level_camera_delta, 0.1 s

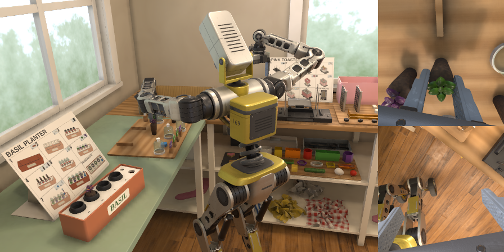R 343 466 1744, 0 100 0, 85 0 53, 110. L -238 686 1753, 0 100 0, 46 0 89, 32. Base. Camera 1583, -2 39 92, 100 6 0

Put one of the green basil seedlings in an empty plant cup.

L500494500500500500494 B500500500
